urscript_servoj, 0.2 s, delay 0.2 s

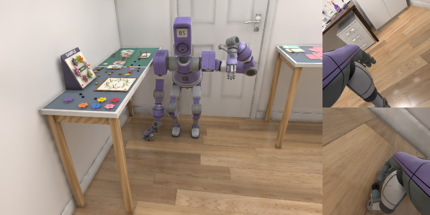R joints 31 9 -10 33 -58 -35 153, 171 -353 -1, 0 3 -100, 7 -100 -3, 13, tips 17 27 106, 17 67 108, 6 44 74, -10 40 66. L joints 74 81 34 135 101 -112 44, 399 325 792, 0 0 -100, -100 0 0, 96, tips 15 12 123, 21 -106 124, 4 -106 125, -13 -107 122. Torso joints 24. Base. Camera 1902 166 1346, -86 -18 -48, -18 98 -5
servoj([0.5398, 0.1613, -0.1814, 0.5741, -1.0174, -0.6111, 2.6661]) # right
rq_move(221) # right
set_thumb([0.017, 0.027, 0.106]) # right
set_index([0.017, 0.067, 0.108]) # right
set_middle([0.006, 0.044, 0.074]) # right
set_ring([-0.010, 0.040, 0.066]) # right
servoj([1.2962, 1.4210, 0.5925, 2.3603, 1.7610, -1.9612, 0.7692]) # left
rq_move(0) # left
set_thumb([0.015, 0.012, 0.123]) # left
set_index([0.021, -0.106, 0.124]) # left
set_middle([0.004, -0.106, 0.125]) # left
set_ring([-0.013, -0.107, 0.122]) # left
set_torso([0.024])
set_base([0.000, 0.000, 0.0000])

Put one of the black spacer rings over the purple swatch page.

servoj([0.5745, 0.1570, -0.1961, 0.5061, -1.0506, -0.5964, 2.7177]) # right
rq_move(220) # right
set_thumb([0.017, 0.027, 0.107]) # right
set_index([0.017, 0.066, 0.108]) # right
set_ring([-0.010, 0.040, 0.065]) # right
servoj([1.2961, 1.4217, 0.5919, 2.3603, 1.7611, -1.9604, 0.7695]) # left
